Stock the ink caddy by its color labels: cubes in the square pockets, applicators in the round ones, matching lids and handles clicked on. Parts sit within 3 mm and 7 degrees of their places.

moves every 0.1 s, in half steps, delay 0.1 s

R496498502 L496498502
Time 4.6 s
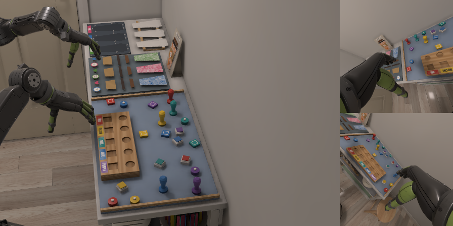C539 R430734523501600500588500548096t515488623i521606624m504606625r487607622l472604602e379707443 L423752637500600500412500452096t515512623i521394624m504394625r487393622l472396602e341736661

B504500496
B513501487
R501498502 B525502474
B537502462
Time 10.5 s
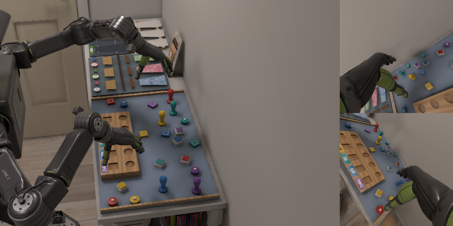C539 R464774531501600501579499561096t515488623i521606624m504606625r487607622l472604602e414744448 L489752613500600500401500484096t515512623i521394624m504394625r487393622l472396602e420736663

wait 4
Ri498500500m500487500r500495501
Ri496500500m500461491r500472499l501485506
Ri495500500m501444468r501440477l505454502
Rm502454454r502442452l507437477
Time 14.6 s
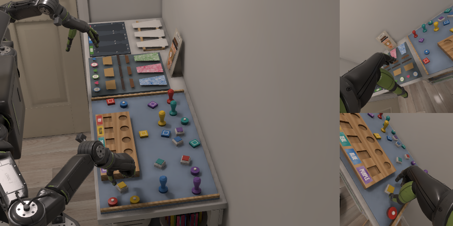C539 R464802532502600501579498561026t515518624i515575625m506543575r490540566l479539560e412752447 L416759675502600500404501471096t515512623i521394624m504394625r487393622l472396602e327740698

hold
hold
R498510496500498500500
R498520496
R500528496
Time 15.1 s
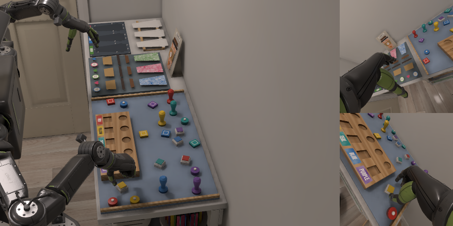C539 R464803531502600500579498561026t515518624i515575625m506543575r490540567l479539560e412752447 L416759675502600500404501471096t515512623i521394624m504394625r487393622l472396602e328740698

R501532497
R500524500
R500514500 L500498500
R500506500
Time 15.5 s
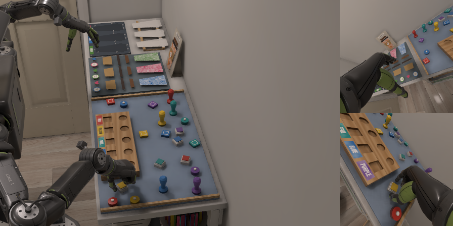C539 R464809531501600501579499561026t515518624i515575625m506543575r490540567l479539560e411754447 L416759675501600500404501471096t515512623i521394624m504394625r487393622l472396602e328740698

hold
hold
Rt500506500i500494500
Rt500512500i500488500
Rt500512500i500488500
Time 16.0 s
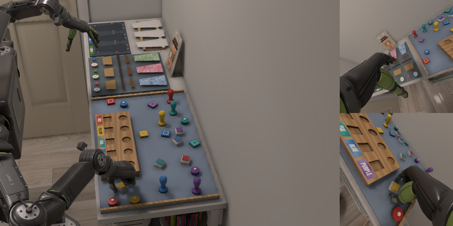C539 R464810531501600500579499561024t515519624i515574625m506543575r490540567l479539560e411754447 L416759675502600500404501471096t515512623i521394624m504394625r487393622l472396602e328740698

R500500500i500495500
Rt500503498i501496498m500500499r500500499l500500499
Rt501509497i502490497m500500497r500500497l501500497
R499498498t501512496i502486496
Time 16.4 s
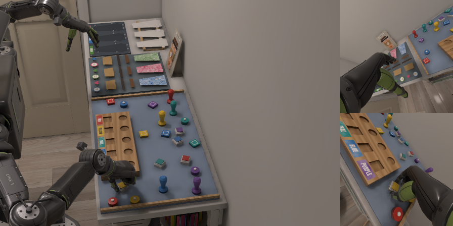C539 R464810531502600501579498561016t515525625i515568626m506544574r490540566l479539560e411754447 L416759675502600500404501471096t515512623i521394624m504394625r487393622l472396602e327740698

R499486498i502487497m500500497r500500497l501501497
R501470502t502514497i502486497m500500497r500500497l501500497
R497456512500502500500m500500497r500500497l501500498
R493448529500506500500i501486496m500500497r500500497l500500498
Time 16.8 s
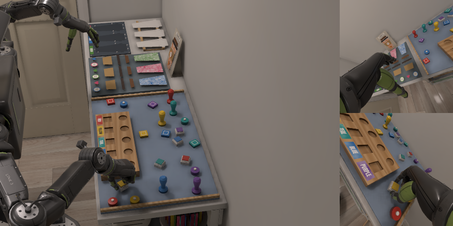C539 R464807531502600501579498561015t515525624i516567625m506544571r490540562l479539556e411753447 L416759675501600500404501471096t515512623i521394624m504394625r487393622l472396602e327740698

R485456561501514502500
R478470590499518503500t501514497m500500497r500500497l500500498
R477482602498520501500
R476486604499522498500m500500497r500501498l500501498
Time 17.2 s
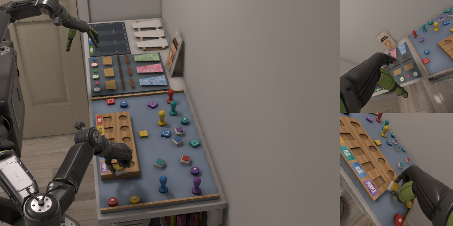C539 R460798547501600500585499553015t515525624i515567625m507544567r490540559l479539553e428755461 L416759675502600500404501471096t515512623i521394624m504394625r487393622l472396602e328740698

R474488605500522500500
R473490603500522500500m500501498r499501499
R473492603502522499500
R473494603502522499500m500501498r500501499l500501499
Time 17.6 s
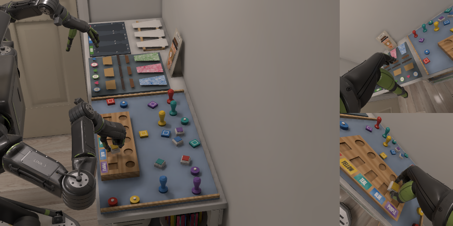C539 R455796567501600500592499539015t515525624i515567625m507544564r490541557l479540552e441757481 L416759675501600500404501471096t515512623i521394624m504394625r487393622l472396602e328740698

R473496603500522500500e534484642
R473500602500520500500e523456636
R476506589502518499500r499501499l500501500e510446618
R480514570502514499500e501458591
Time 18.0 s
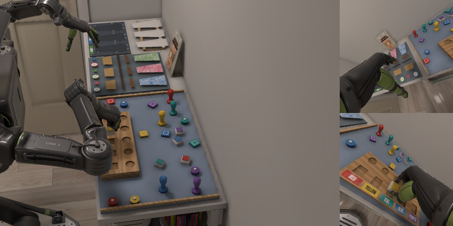C539 R449796593501600500597499522016t515525624i515567625m507545562r490542557l478541551e449750517 L416759675501600500404501471096t515512623i521394624m504394625r487393622l472396602e328740698

R489518540500508500500e497482554
R496522511
R499516498
R499508498503500501500
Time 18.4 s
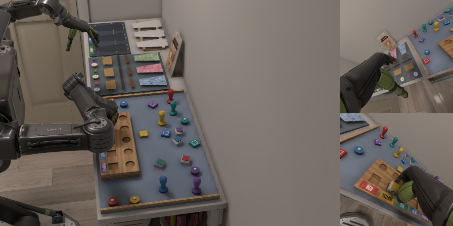C539 R447799600502600500599498517016t515525624i515567625m507545562r489542556l478542551e449748524 L416759675502600500404501471096t515512623i521394624m504394625r487393622l472396602e328739698

hold
R499498498
hold
hold
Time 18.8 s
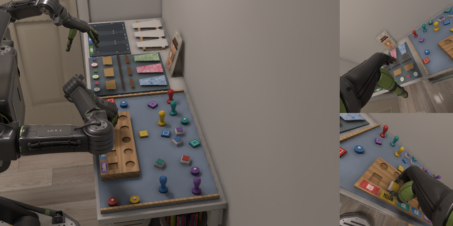C539 R447801600501600501599499517016t515525624i515567625m507545562r489542556l478542551e449749524 L416759675501600500404501471096t515512623i521394624m504394625r487393622l472396602e327739698

hold
hold
hold
R498498496t500515496r500501500
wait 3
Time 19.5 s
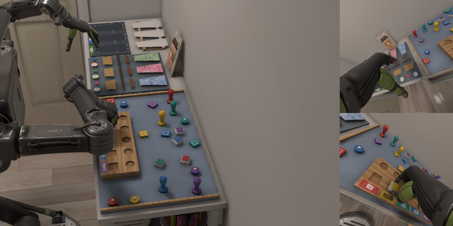C539 R447801600501600501599499517016t515525624i515567625m507545562r490543556l478542551e449749524 L416759675501600500404501471096t515512623i521394624m504394625r487393622l472396602e327739698

R501502497498498501500
R503506497498496501500
R503508497
R501506497
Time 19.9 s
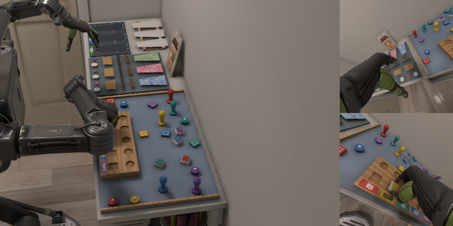C539 R447801600501600500598499518016t515525624i515567625m507545562r490543556l478542551e449749523 L416759675501600500404501471096t515512623i521394624m504394625r487393622l472396602e327739698

R499506498
R499506498
R499504498
R498504496
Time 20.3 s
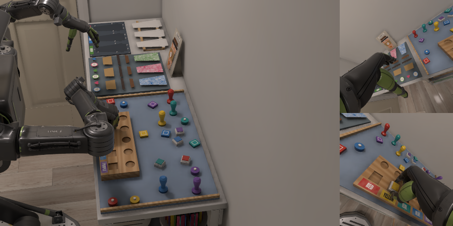C539 R447803600501600500598499519016t515525624i515567625m507545562r490543556l478542551e449750523 L416759675501600500404501471096t515512623i521394624m504394625r487393622l472396602e327739698

hold
hold
hold
hold
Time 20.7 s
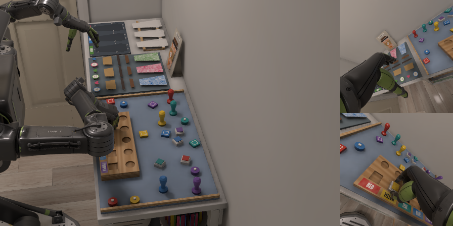C539 R447804600501600500598499519016t515525624i515567625m507545562r490543556l478542551e449750523 L416759675501600500404501471096t515512623i521394624m504394625r487393622l472396602e328739698

R499500498t500507499i501493499
R499498498t501500500i500499500
Rt500498500i500502500
R501496497t500496500i500504500
R501486497t500494500i500508500m500499503r500499502l500499501
R501472497m500499506r500500504l501498505
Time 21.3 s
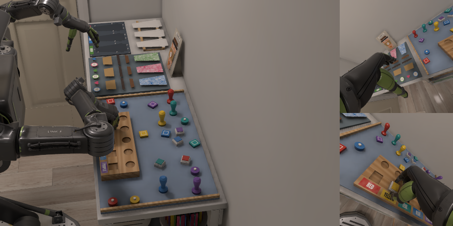C539 R447803600501600500598499518021t515522624i515570625m507545562r490543556l478542551e449750523 L416759675501600500404501471096t515512623i521394624m504394625r487393622l472396602e327739698

R508462492500502500500t500497500i500504500r500498506l500499503
R520462480500508500500m500500506r500499503l501498505
R542476462500518500500m500500506r500500502l501499504
R564494446500526500500m500500505r500500502
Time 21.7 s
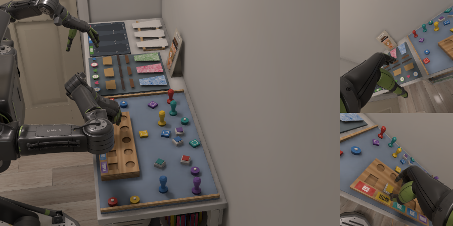C539 R450796598501600500599499516027t515518624i515576626m507544569r490541562l478540555e449746521 L416759675501600500404501471096t515512623i521394624m504394625r487393622l472396602e327739698

R571502438502530499500
R573506437501530497500r500500502l500500502
R573506437499530498500m500500501r500500502
R571506438500530500500l500500501
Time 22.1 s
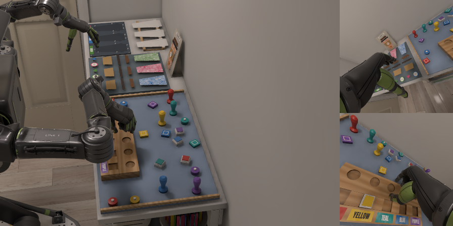C539 R465796586501600500600499495027t515518624i515576626m507544573r490541564l479539559e450746511 L416759675501600500404501471096t515512623i521394624m504394625r487393622l472396602e327739698

R571508438500530500500r500499501
R572508440500530500500r500499501
R572508440500530500500e496512476
R569508439499530498500
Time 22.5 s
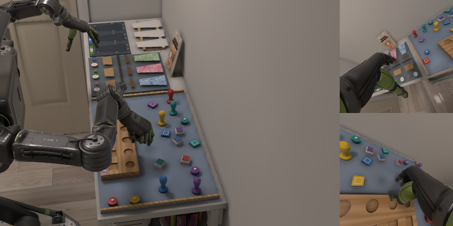C539 R481798572501600500596499472027t515518624i515576626m507544574r490541566l478539560e449746503 L416759675501600500404501471096t515512623i521394624m504394625r487393622l472396602e327739698

R561510445499526498500
R551510456501522497500
R530516474
R510518489500504500500
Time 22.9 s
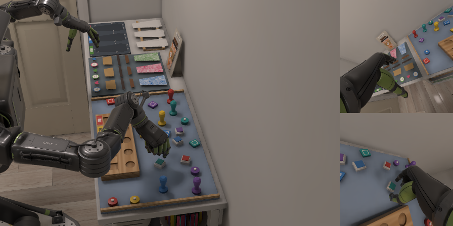C539 R495801561501600500588499453027t515518624i515576626m507544574r490540566l478539560e448748500 L416759675501600500404501471096t515512623i521394624m504394625r487393622l472396602e327739698

R500512496500502500500
R497504499
hold
hold
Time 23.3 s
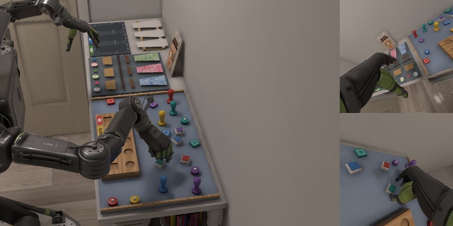C539 R496804560501600500587499451027t515518624i515576626m507544574r490540566l478539560e448750500 L416759675501600500404501471096t515512623i521394624m504394625r487393622l472396602e327739698

hold
R497506497
R496514495499500498500
R498522495
R498524496
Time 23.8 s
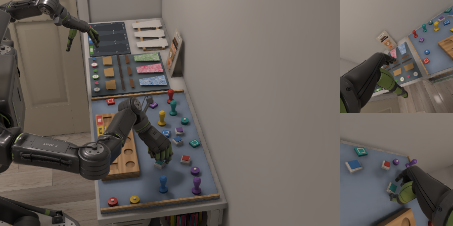C539 R496806559502600500587498451027t515518624i515576626m507544574r490540566l478539560e448751499 L416759675501600500404501471096t515512623i521394624m504394625r487393622l472396602e327739698

R499518498
R500510500
hold
hold
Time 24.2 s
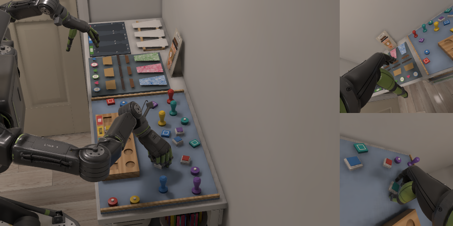C539 R496810559502600499587498451027t515518624i515576626m507544574r490540566l478539560e448753500 L416759675501600500404501471096t515512623i521394624m504394625r487393622l472396602e327739698

R497498497
hold
Rt500506500i500493500
R499498498t500512500i500487500
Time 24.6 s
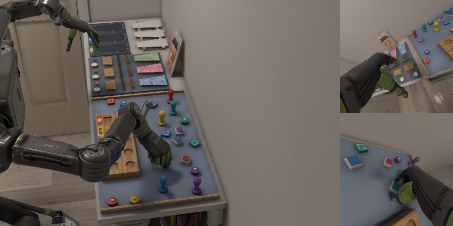C539 R496810559502600499587498451027t515518624i515576626m507544574r490540566l478539560e448753500 L416759675501600500404501471096t515512623i521394624m504394625r487393622l472396602e327739698

Rt500512500i501487500
Rt500510500i500493500
Rt501503499i501494498
Rt501509497i502488496m500500497r500500497l501500497
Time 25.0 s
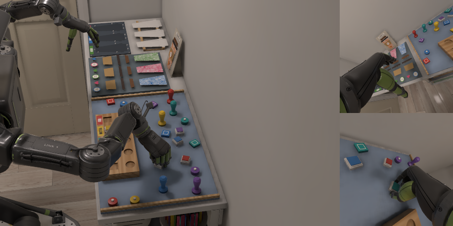C539 R496810559502600499587498451016t515525625i514568627m507544574r490540566l478539560e448753500 L416759675501600500404501471096t515512623i521394624m504394625r487393622l472396602e327739698

R499498498t502513496i503484495
R499486498t501515496i502486496m500500497r500500497
R497472499t501517496i502486496m500500497r500500497l501500497
R486460504500496500500m500500497
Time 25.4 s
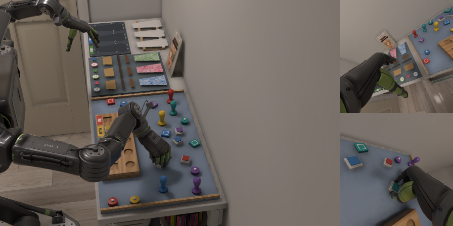C539 R496809559502600499587498451016t515524625i515566625m507544571r490540563l479539557e448752500 L416759675501600500404501471096t515512623i521394624m504394625r487393622l472396602e327739698

R473456512500488500500t501516496i502485496m500500497r500500497
R450466524500478500500m500500497r500501497l500500498
R428478536500470500500
R417486541498466501500m500500497r500501497l500501498
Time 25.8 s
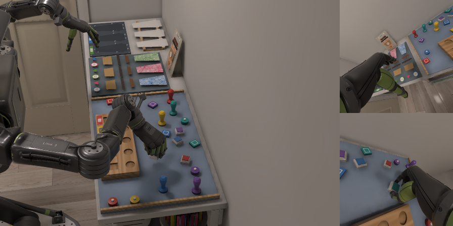C539 R490801563502600500591498460015t515525624i515566625m507544568r490540560l479539554e448748498 L416759675501600500404501471096t515512623i521394624m504394625r487393622l472396602e327739698

R416486541498466501500
R417488541501466502500m500500497r500501498l500501498
R417490541501466502500
R417490541501466502500
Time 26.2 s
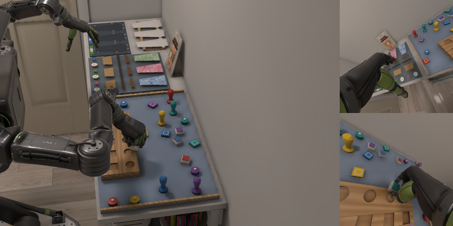C539 R472799572502600499599498484015t515525624i515566625m507544564r490541557l479540552e448747500 L416759675501600500404501471096t515512623i521394624m504394625r487393622l472396602e327739698

R419492540500466500500m500501499r499502499l500501499
R428494536500470500500
R441498530500476500500
R464508518501484502500
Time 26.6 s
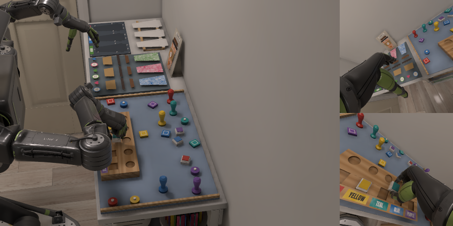C539 R455797581503600500600497509016t515525624i515566625m507545563r490543556l478541551e449746505 L416759675501600500404501471096t515512623i521394624m504394625r487393622l472396602e327739698

R485516505e500518504
R497514499
R499506498500500500500
hold
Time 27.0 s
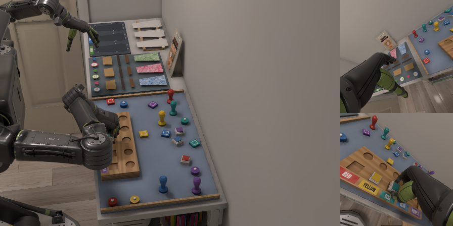C539 R450800584502600500599498516016t515525624i515566625m507545563r490543556l478542551e449748507 L416759675501600500404501471096t515512623i521394624m504394625r487393622l472396602e327739698

hold
hold
hold
R501506497
R503514497501500502500
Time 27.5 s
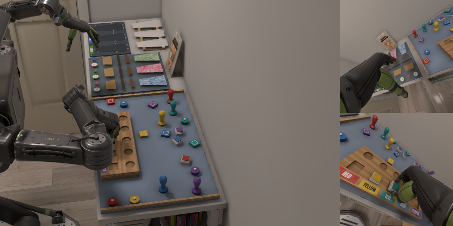C539 R450800584502600500599498517016t515525624i515566625m507545563r490543556l478542551e449748507 L416759675501600500404501471096t515512623i521394624m504394625r487393622l472396602e327739698

R503512497
R501508497
hold
R499502498
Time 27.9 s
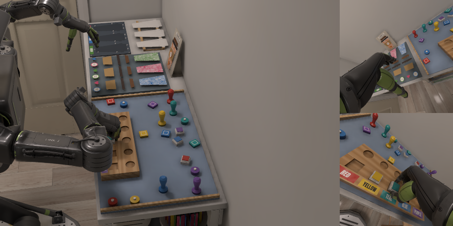C539 R450803584501600500599499516016t515525624i515566625m507545563r490543556l478542551e449750507 L416759675501600500404501471096t515512623i521394624m504394625r487393622l472396602e327739698

R499502498
R499502498
R499502498
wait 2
Rt501508498i501492498
R499500498t500499500i500499500
R499498498t500498500i500502500
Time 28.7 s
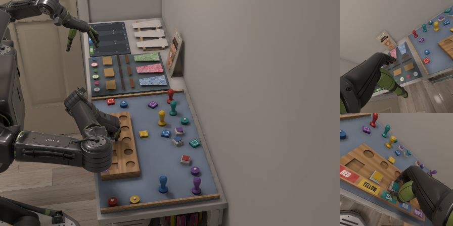C539 R450803584501600500599499516016t515525624i515567625m507545563r490543556l478542551e449750507 L416759675501600500404501471096t515512623i521394624m504394625r487393622l472396602e327739698

R499496498t500496500i500504500
R499486498t500493500i500509500m500499503r500499502l500499501
R499472498t500494500m500499507r501496504l501498505
R511462500500498500500t500498500i500504500m500498507r500499505l500499504
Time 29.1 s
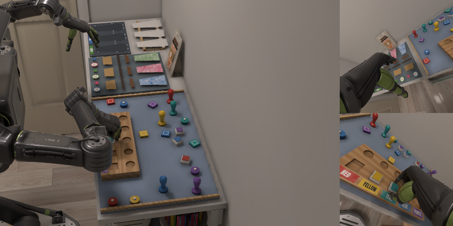C539 R450802584501600500599499516023t515520624i515571626m507545563r490543556l478541551e449749507 L416759675501600500404501471096t515512623i521394624m504394625r487393622l472396602e327739698

R526462500500496500500m499499507r500499503l501498504
R556476504500490500500m499500505r500501504l501499504
R581494506500484500500l501499504
R593502507502482499500r500501503l500501503
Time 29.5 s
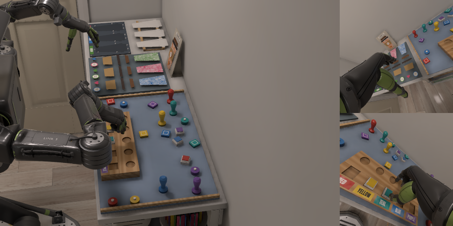C539 R457796584501600500598499520026t515518624i515575626m506543572r490541561l479539556e449745504 L416759675502600500404501471096t515512623i521394624m504394625r487393622l472396602e327739698

R595506507502482499500r500500502l500500502
R595508507500482500500m500500501
R595508507499482498500r500499501
R595508508501482497500r500499501
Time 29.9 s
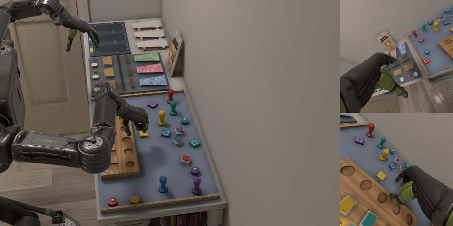C539 R477797586500600500594500533027t515518624i515576626m506543573r490541565l478539560e449745501 L416759675501600500404501471096t515512623i521394624m504394625r487393622l472396602e327739698

R594508509502482499500
R593508507502482499500
R590510506501482497500
R581512506501484497500
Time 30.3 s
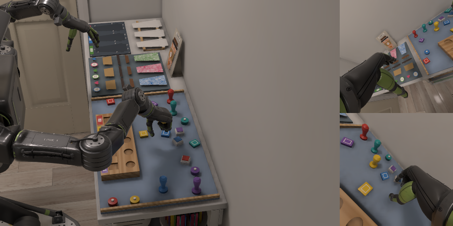C539 R498799588501600500589500546026t515518624i515576626m506543574r490540566l479539560e449747505 L416759675501600500404501471096t515512623i521394624m504394625r487393622l472396602e327739698

R568512505502486499500
R539516505
R512520501
R499514498
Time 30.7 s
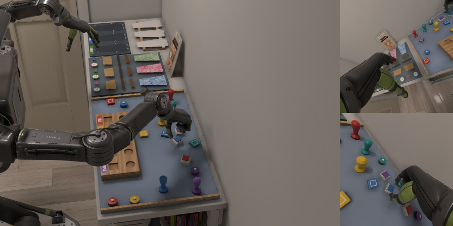C539 R513802590501600500584499554026t515518624i515576626m506543574r490540566l479539560e450750513 L416759675501600500404501471096t515512623i521394624m504394625r487393622l472396602e327739698

R498504496499500498500
R499500498
hold
hold
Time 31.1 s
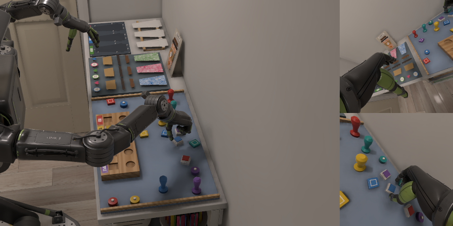C539 R513804590502600500584499554026t515518624i515576626m506543574r490540566l479539560e449751513 L416759675501600500404501471096t515512623i521394624m504394625r487393622l472396602e327739698

hold
R498506496502498499500
R498514496503498501500
R498520496
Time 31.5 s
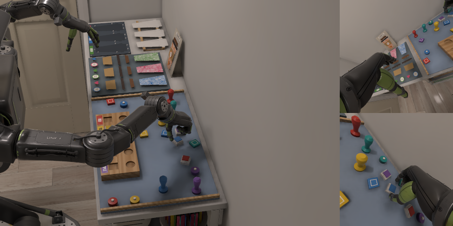C539 R513805590502600500583498555026t515518624i515576626m506543574r490540566l479539560e449751513 L416759675501600500404501471096t515512623i521394624m504394625r487393622l472396602e327739698

R499520498
R499516498
R499508498
hold
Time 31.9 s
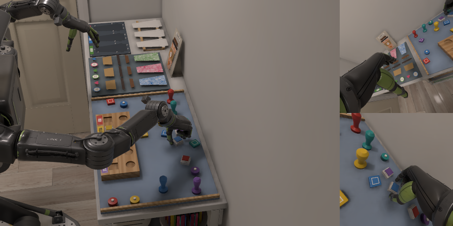C539 R513809590501600501583499555026t515518624i515576626m506543574r490540566l479539560e449753513 L416759675501600500404501471096t515512623i521394624m504394625r487393622l472396602e327739698

hold
hold
Rt500512500i500487500
hold
Rt500512500i501487500
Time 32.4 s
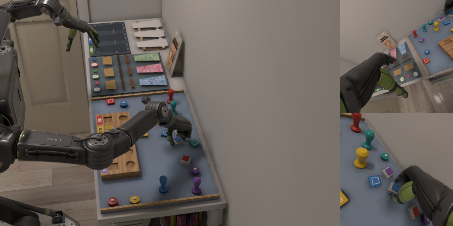C539 R513810590501600501583499555018t515523625i515570626m506543574r490540566l479539560e449754513 L416759675501600500404501471096t515512623i521394624m504394625r487393622l472396602e327739698

Rt501502499i501495498
R499500498t501507498i502490497m500500498r500500499l500501498
Rt501513496i502485495m500500497r500500497l501500497
R497492499t501516496i502485496m500500497l501501497
